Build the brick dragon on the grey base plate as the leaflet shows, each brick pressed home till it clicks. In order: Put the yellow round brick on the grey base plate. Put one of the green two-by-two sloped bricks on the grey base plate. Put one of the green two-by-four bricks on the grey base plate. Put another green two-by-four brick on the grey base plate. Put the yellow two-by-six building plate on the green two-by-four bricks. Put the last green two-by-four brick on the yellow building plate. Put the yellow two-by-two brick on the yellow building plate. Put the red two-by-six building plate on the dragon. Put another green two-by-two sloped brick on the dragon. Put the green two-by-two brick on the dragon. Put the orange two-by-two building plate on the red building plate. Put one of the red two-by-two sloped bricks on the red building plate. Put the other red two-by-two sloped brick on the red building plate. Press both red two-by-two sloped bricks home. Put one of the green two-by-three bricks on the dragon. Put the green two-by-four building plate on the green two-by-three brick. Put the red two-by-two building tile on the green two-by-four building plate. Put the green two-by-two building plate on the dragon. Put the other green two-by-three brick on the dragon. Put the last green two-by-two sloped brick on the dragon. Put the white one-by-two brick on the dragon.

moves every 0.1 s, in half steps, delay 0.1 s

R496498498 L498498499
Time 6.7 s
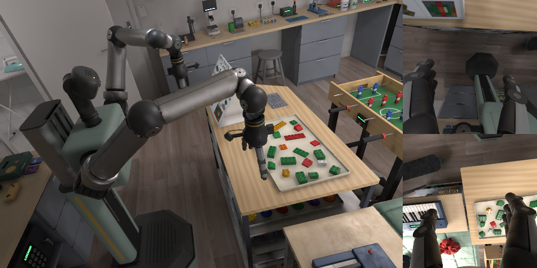C537 R524650406500600500488500599126t500425645i523574647m500574647r477574647e449584391 L458636524500600500512500401126t500576645i523426647m500426647r477426647e389567556

R496496498 L498496499
R498490499e505494504 L498490499e505490498
R497480501e504484502 L496480498e504480500
R496472500e504474502 L496470498e504472500
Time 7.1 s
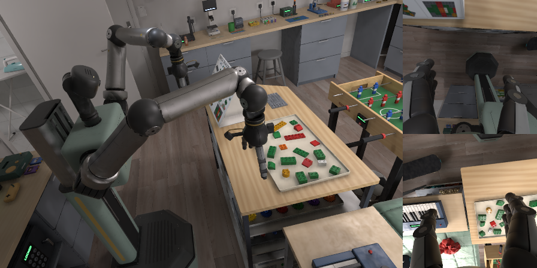C537 R524647406500600500488500599126t500425645i523574647m500574647r477574647e449582391 L459634524500600500512500401126t500576645i523426647m500426647r477426647e389565556

R496464498e503468504 L498464499e505466498
R496454498e503462508 L498454499e504458495
R498446499e504460515 L498448499e502454492
R498448499e505462513 L498446499e502454492
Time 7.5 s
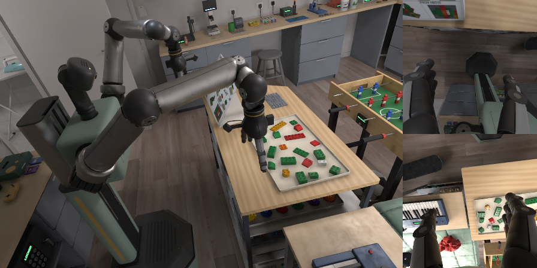C537 R524639406500600500488500599126t500425645i523574647m500574647r477574647e449575392 L458626524500600500512500401126t500576645i523426647m500426647r477426647e389559556

R497452501e503460508 L498450499e504456495
R496456500e504462506 L498456499e505458498
R496456498e504460506 L497458501e504458500
R496458498e505462504 L496458500e504458500
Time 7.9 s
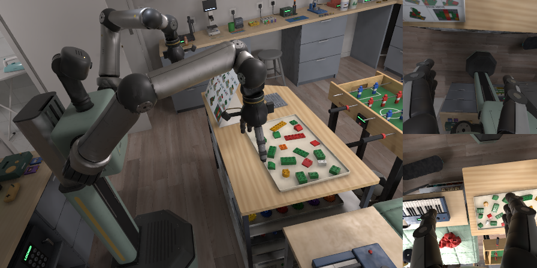C537 R524628406500600500488500599126t500425645i523574647m500574647r477574647e449563393 L459614524500600500512500401126t500576645i523426647m500426647r477426647e388546555

R497458501e504462506 L496456498e505458498
R497454501e504460506 L498454499e504456495
R496454498e502460505 L498454499e504456495
R496454498e503460504 L498454499e505458498
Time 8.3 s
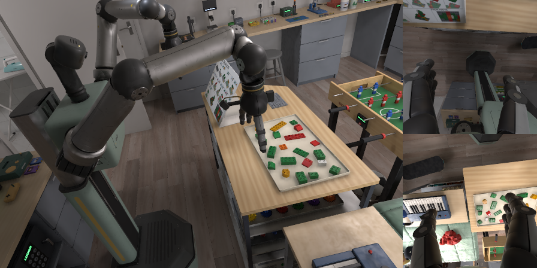C537 R524619406500600500488500599126t500425645i523574647m500574647r477574647e449556393 L458606524500600500512500401126t500576645i523426647m500426647r477426647e388539555

R496454498e504460506 L496454498e505456498
R496454498e504460506 L496454498e505456498
R496458500e504462506 L498456499e505458498
R497458501e504462506 L498456499e505458498
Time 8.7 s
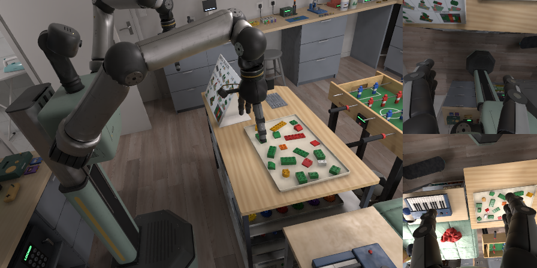C537 R524610406500600500488500599126t500425645i523574647m500574647r477574647e449546393 L458596524500600500512500401126t500576645i523426647m500426647r477426647e388529555

R498456499e504462506 L498456499e504458497
R496454498e504460506 L498454499e504456497
R496456498e504460506 L496456498e505456498
R496456498e504462506 L496456500e505458498
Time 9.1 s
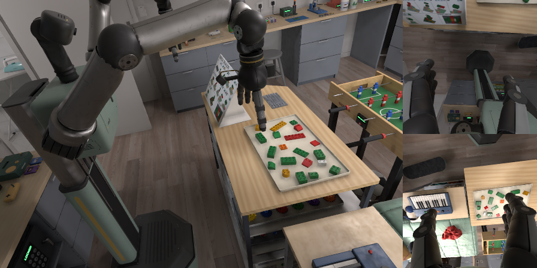C537 R524600406500600500488500599126t500425645i523574647m500574647r477574647e449536393 L459586524500600500512500401126t500576645i523426647m500426647r477426647e388519555

R496454498e504460506 L497454501e505458498
R496456500e504460506 L498456499e505458498
R496462500e503462504 L496462498e506460501
R496470498e504464495 L496468498e507464503
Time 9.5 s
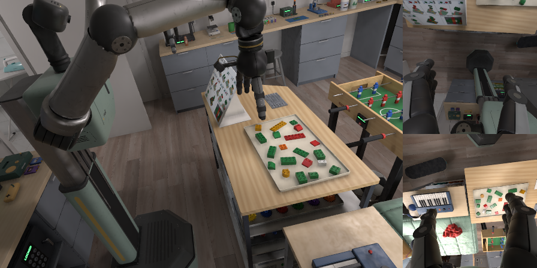C537 R524591406500600500488500599126t500425645i523574647m500574647r477574647e449527393 L458577524500600500512500401126t500576645i523426647m500426647r477426647e388510555

R496478498e504476495 L498478499e507474503
R496488498e505490503 L498488499e507486499
hold
hold
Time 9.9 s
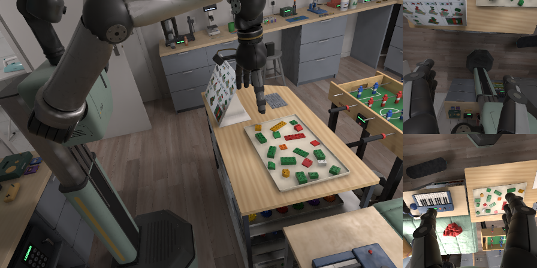C537 R524587406500600500488500599126t500425645i523574647m500574647r477574647e449521391 L459573524500600500512500401126t500576645i523426647m500426647r477426647e389504556

hold
hold
hold
B502501495
B505503486
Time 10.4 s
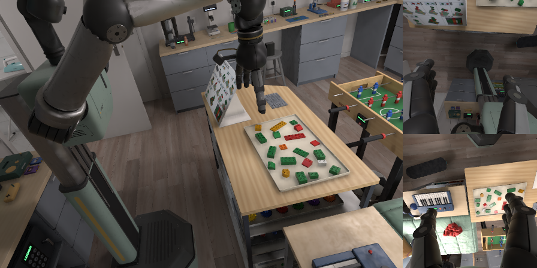C537 R524587406500600500488500599126t500425645i523574647m500574647r477574647e449521391 L459573524500600500512500401126t500576645i523426647m500426647r477426647e389504556

B508506475
B512509466
B516511456
B519512448
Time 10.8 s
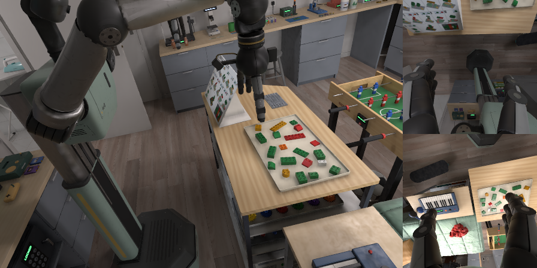C537 R523587395500600500497500600126t500425645i523574647m500574647r477574647e448521388 L468573519500600500503500400126t500576645i523426647m500426647r477426647e399504556

B521513440
B523515434
B526516429
B527516426
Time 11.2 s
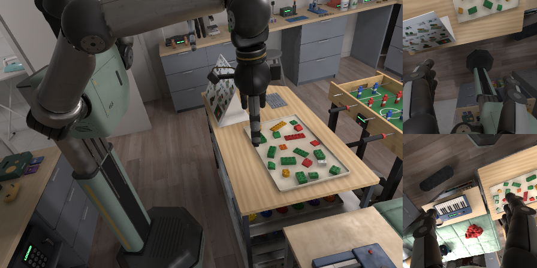C537 R519587372500600500516500599126t500425645i523574647m500574647r477574647e444521380 L488573504500600500485500401126t500576645i523426647m500426647r477426647e425504554

B528517422
B528518421
B528518421
B528517423
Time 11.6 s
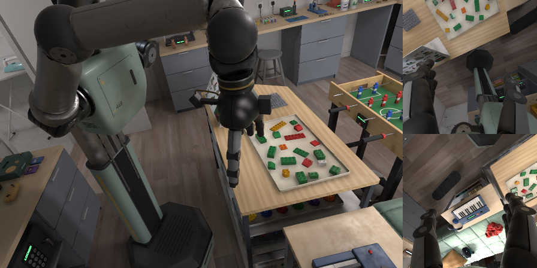C537 R507587346500600500539500592126t500425645i523574647m500574647r477574647e436521370 L508573481500600500462500408126t500576645i523426647m500426647r477426647e459504545

B528516424
B526516427
B523515434
B521514439
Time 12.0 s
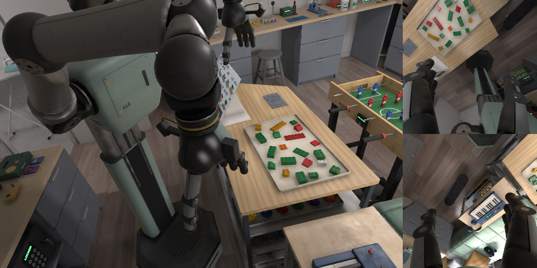C537 R488587321500600500560500580126t500425645i523574647m500574647r477574647e424521362 L523573451500600500440500420126t500576645i523426647m500426647r477426647e494504523

B518512448
B516510455
B512508465
B509506474
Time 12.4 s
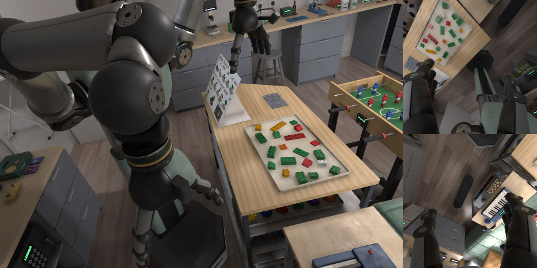C537 R475587309500600500571500571126t500425645i523574647m500574647r477574647e417521359 L527573434500600500429500429126t500576645i523426647m500426647r477426647e509504509

B505504484
hold
hold
hold
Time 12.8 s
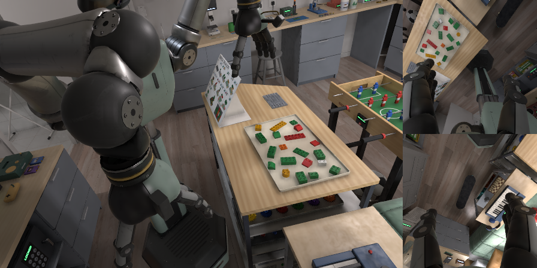C537 R472587307500600500573500569126t500425645i523574647m500574647r477574647e415521359 L528573430500600500427500431126t500576645i523426647m500426647r477426647e512504506

hold
hold
hold
Li500498499r500498499
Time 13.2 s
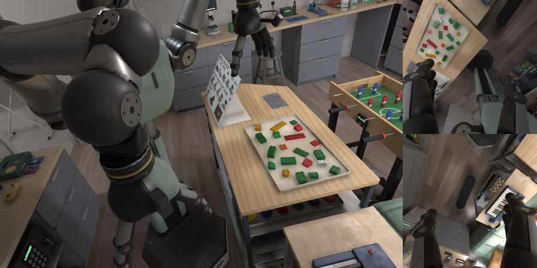C537 R472587307500600500573500569126t500425645i523574647m500574647r477574647e416521359 L528573431500600500427500431126t500576645i523426647m500426647r477426647e512504506

Li500490495r500490495
Li500486493r500486493
Li500480489r500480489
Li500484491r500484491
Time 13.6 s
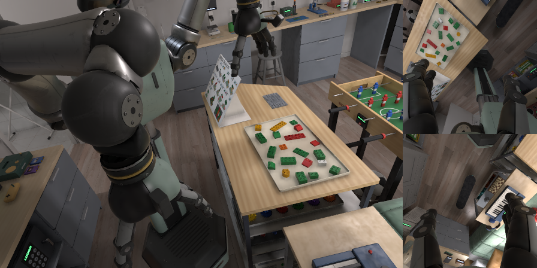C537 R472587308500600500573500569126t500425645i523574647m500574647r477574647e415521359 L527573431500600500427500431126t500576645i523416642m500426647r477416642e512504506

Li500487491r500487491
Li500491492r500491492
hold
hold
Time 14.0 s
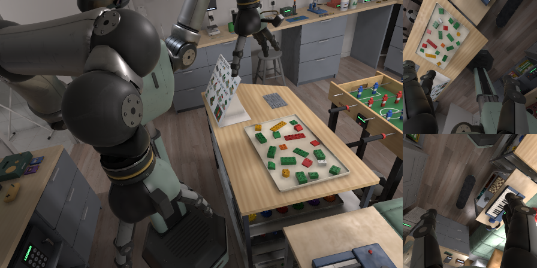C537 R472587308500600500573500569126t500425645i523574647m500574647r477574647e415521359 L528573431500600500427500431126t500576645i523400631m500426647r477400631e512504506

L502514504500496500500t500496500m500504500
L511536503500492500500t500493500m500507500
L521562505500486500500t500490500m500510500
L528580506500482500500t500489500m500511500
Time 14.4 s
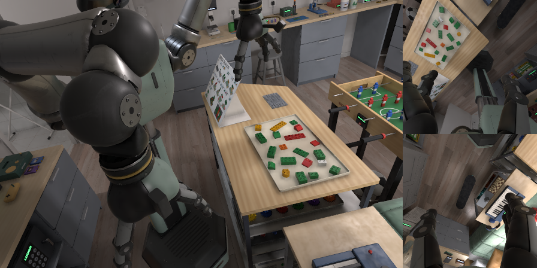C537 R472587308500600500573500569126t500425645i523574647m500574647r477574647e415521359 L529579431500600500430500428122t500571645i523398629m500431647r477398629e514506506

L531590507500480500500t500490500m500511500
L531592507499478498500t500492500m500511500
L528590506499478498500t500494500m500511500e543540496
R495498503 L526590507500480500500t500495500m500511500e548550493
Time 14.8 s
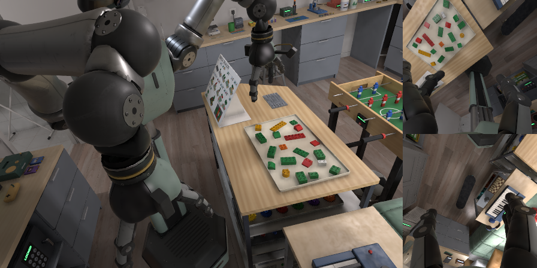C537 R472587308500600500573500569126t500425645i523574647m500574647r477574647e415521359 L536599432500600500443500418098t500560646i523398629m500445647r477398629e526515507

L526594507500480500500t500494499m500511500e553560490
L528592506499480498500t500493499m500511500
L527592504499478498500t500492499m500511500
L525592505499478498500t500491500m500512500e541558488
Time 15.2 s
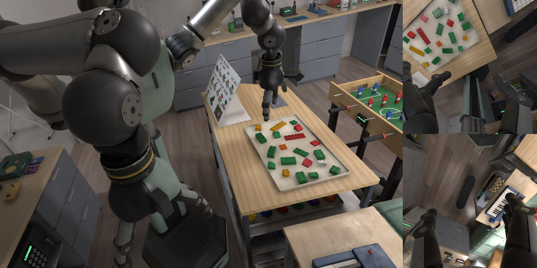C537 R472587308500600500573500569126t500425645i523574647m500574647r477574647e415521359 L543620433500600501456501410079t500554645i523398629m500457647r477398629e536526506

L523592506499480498500t500491500m500505500e541564488
L521594505499480498500t500491500m500505500e539570488
L521594505500478500500t500491500m500503500e534568487
L522592504498480501500t500491500e530572489
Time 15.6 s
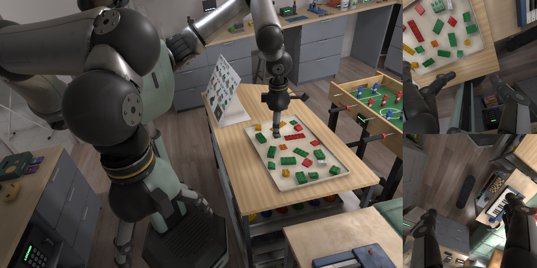C537 R472587308500600500573500569126t500425645i523574647m500574647r477574647e415521359 L549643434500600501473501404060t500543645i523398629m500466647r477398629e546544503

L522594502499480498500t500491500e528576490
L520596503499478498500t500494499i500500501m500511498r500500501e525578491
L518594504499478498500t500499500m500501500e519572490
L516594505499480498500t500498500m500499500e515572485
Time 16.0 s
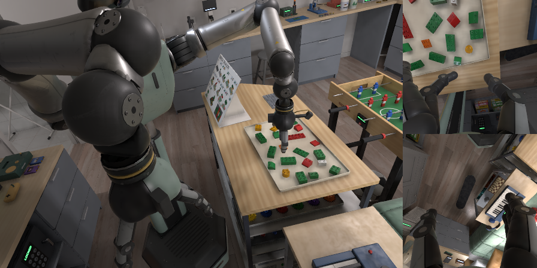C537 R472587308500600500573500569126t500425645i523574647m500574647r477574647e415521359 L553662435500600501487500401047t500536645i523397628m500471646r477397628e550556501

L513584502499482498500t500498500e510560485
L511574503499484498500e506544481
L507548501499488498500
hold
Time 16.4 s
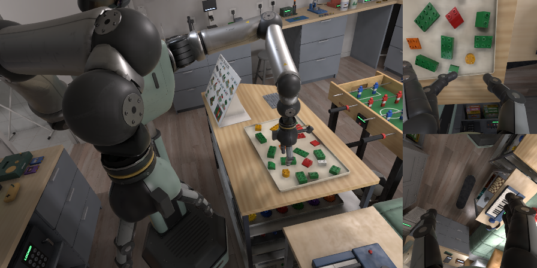C537 R472587308500600500573500569126t500425645i523574647m500574647r477574647e415521359 L557681435500600501501501400049t500535645i523398630m500468647r477398630e553570498

Li500500499
L496496502498500501500r500500499
Li500499499
Li500496496r500499499
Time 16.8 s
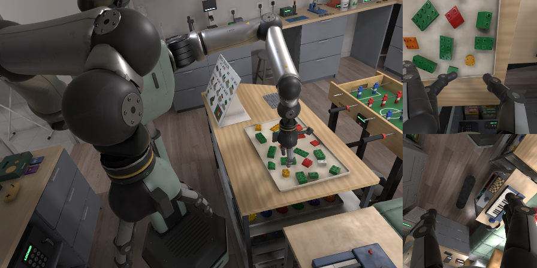C537 R472587308500600500573500569126t500425645i523574647m500574647r477574647e415521359 L557681435500600500502500400049t500534645i523400632m500468647r477399630e553570499

Li500496496r500496496
L497498499r500496496
L496496500i500498498
Lr500498498
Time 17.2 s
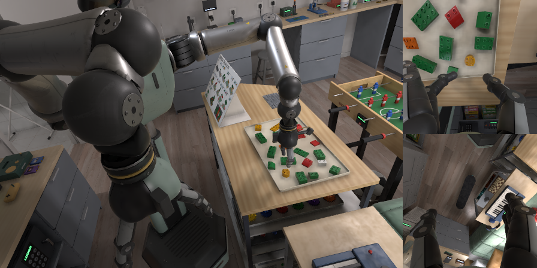C537 R472587308500600500573500569126t500425645i523574647m500574647r477574647e415521359 L557681435500600500502500400049t500534645i523400632m500468647r477400632e553570499

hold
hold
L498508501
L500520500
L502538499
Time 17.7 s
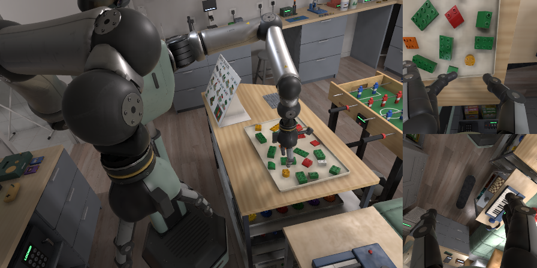C537 R472587308500600500573500569126t500425645i523574647m500574647r477574647e415521359 L557682435500600500502500400049t500534645i523401632m500468647r477401632e553570499

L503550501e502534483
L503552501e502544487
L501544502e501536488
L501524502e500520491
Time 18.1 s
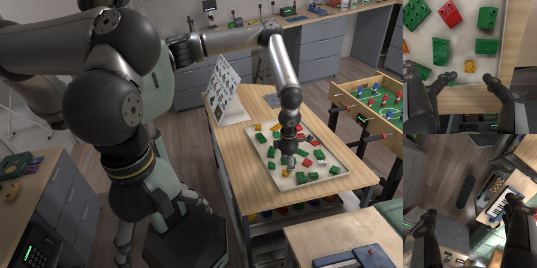C537 R472587308500600500573500569126t500425645i523574647m500574647r477574647e415521359 L558692435500600500502500400049t500534645i523401632m500468647r477401632e553577496

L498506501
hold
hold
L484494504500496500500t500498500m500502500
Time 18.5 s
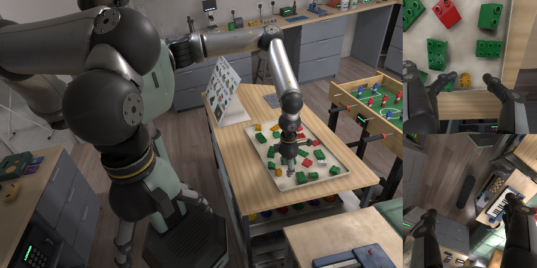C537 R472587308500600500573500569126t500425645i523574647m500574647r477574647e415520359 L558695435500600500502500400049t500534645i523401632m500468647r477401632e553579496

L472492508500492500500t500495500m500504500
L464498512500490500500t500494499i500498498m500510498r500498498
L464504512500492500500t500499500i500497497m500501500r500497497
L474504507500494500500t500499500m500501500
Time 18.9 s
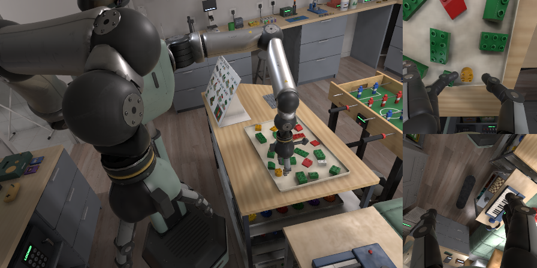C537 R472587308500600500573500569126t500425645i523574647m500574647r477574647e415520359 L553695436500600500506500400042t500531645i523401632m500472646r477401632e553580498

Lt500499501i500497498m500498501r500497498
hold
L498498501t500499500i500496496r500496496
hold
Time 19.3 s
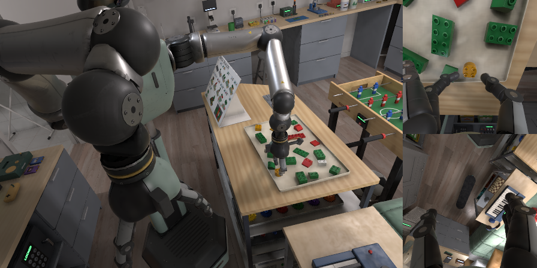C537 R472587308500600500573500569126t500425645i523574647m500574647r477574647e415520359 L550695437500600500509500400040t500530645i523400631m500472647r477400631e553580498

Li500498498r500498498
hold
hold
L498498501
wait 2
L496508502
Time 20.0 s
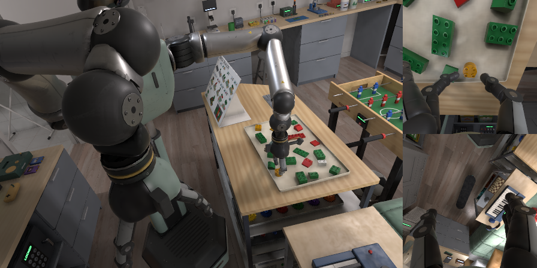C537 R472587308500600500573500569126t500425645i523574647m500574647r477574647e415520359 L550695437500600500509500400039t500529645i523397629m500472647r477397629e553580498

L499518503
L499516503
L498510501
L498506492
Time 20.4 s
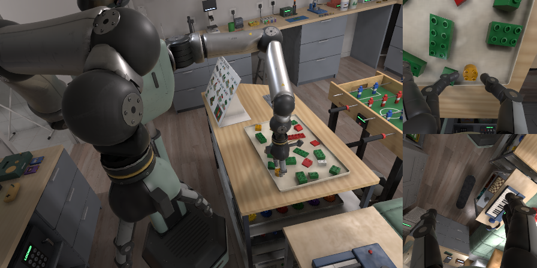C537 R472587308500600500573500569126t500425645i523574647m500574647r477574647e415520359 L551699438499600500509500400039t500529645i523397629m500472647r477397629e553582498

L498500483
L499498480
L499502485
L498506492
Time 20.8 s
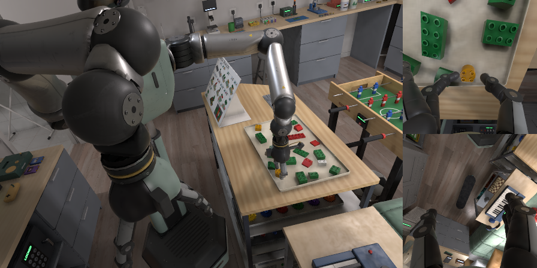C537 R472587308500600500573500569126t500425645i523574647m500574647r477574647e415520359 L551700434500600500509500400039t500529645i523397629m500472647r477397629e553583494

L499508498
hold
hold
hold
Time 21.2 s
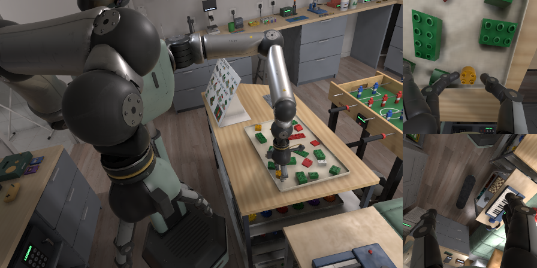C537 R472587308500600500573500569126t500425645i523574647m500574647r477574647e415520359 L551701434500600500509500400039t500529645i523397629m500472647r477397629e553584493

Lt500497500m500504500
Lt500495500m500505500
Lm500505500
Lt500495500m500505500
Lt500495500m500505500
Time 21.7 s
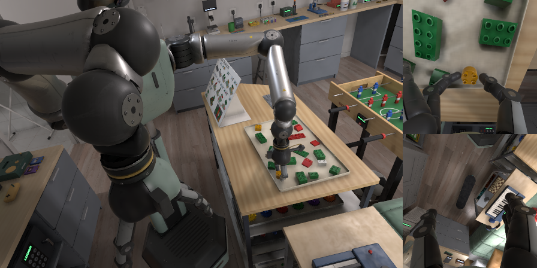C537 R472587308500600500573500569126t500425645i523574647m500574647r477574647e415520359 L551701434500600500509500400031t500526645i523397629m500477647r477397629e553583493

Lt500498500m500502500
Lt500492497i500503502m500513495r500503502
Lt500484494i500506505m500526489r500506505
Lt500478491i500506505m500534483r500506505
Lt500478491i500506505r500506505
Lt500477490i500506505m500534483r500506505
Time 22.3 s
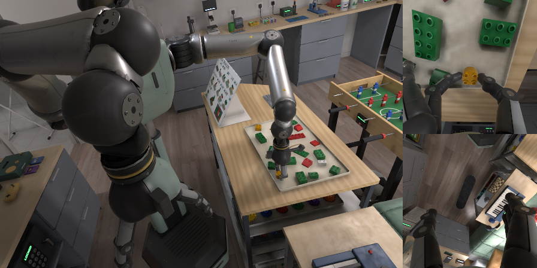C537 R472587308500600500573500569126t500425645i523574647m500574647r477574647e415520359 L551701434500600500509500400025t500523644i523402633m500480646r477402633e553583493

Lt500477491i500507505r500507505
Lt500478491i500507504m500533484r500507504
L498496501i500507504r500507504
L498482501i500507504r500507504
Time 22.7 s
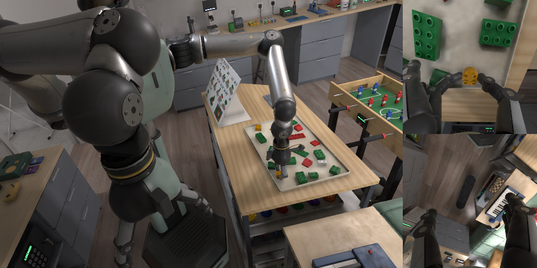C537 R472587308500600500573500569126t500425645i523574647m500574647r477574647e415520359 L551701434500600500509500400025t500522644i523410639m500480646r477410639e553583493

L498462501i500507504r500507504
L501452520500494500500
L510452553502480499500i500506503r500506503
L519466587502468499500i500506503r500506503
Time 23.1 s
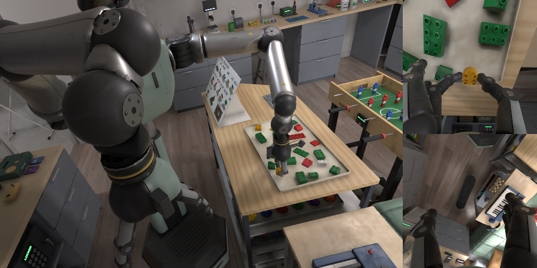C537 R472587307500600500573500569126t500425645i523574647m500574647r477574647e415520359 L551694437500600500513500401025t500522644i523417643m500480646r477417643e553579501

L526484609500462500500
L528496618500460500500e479494610
L527498617500460500500e471500603
L527498615500460500500e460514605
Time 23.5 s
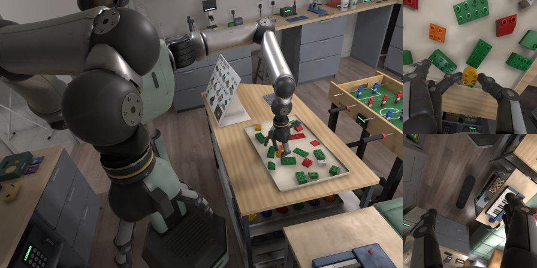C537 R472587308500600500573500569126t500425645i523574647m500574647r477574647e415521359 L557690460500600500540500409025t500522644i523422645m500480646r477422645e548579526

L527500619500458500500
L527498619502458499500
L526498618502460499500
L526498618500460500500
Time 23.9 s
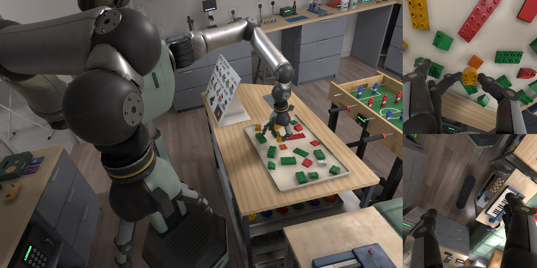C537 R472587308500600500573500569126t500425645i523574647m500574647r477574647e415521359 L563690483500600500564500423025t500522644i523422645m500480646r477422645e539581543

L527498615500460500500
L525498616500460500500
L524498618502458499500
L523498617502460499500e455506539
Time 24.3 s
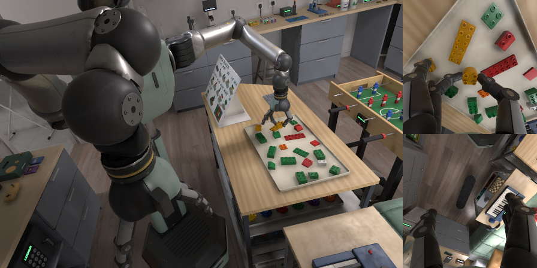C537 R472587308500600500573500569126t500425645i523574647m500574647r477574647e416521359 L569690510500600499585500447025t500522644i523422645m500480646r477422645e527582558

L521500622502458499500e460508535
L517500618500460500500e467508527
L514498621500458500500
L511498619500460500500
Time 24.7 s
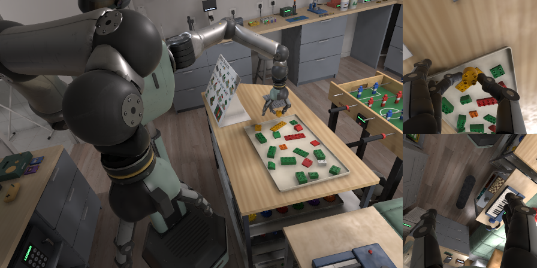C537 R472587308500600500573500569126t500425645i523574647m500574647r477574647e416521359 L574691536500600500597500475025t500522644i523422645m500480646r477423645e517583567

L505500617502460499500
L501504606502462499500e487508509
L499512589502468499500
L499522562500478500500
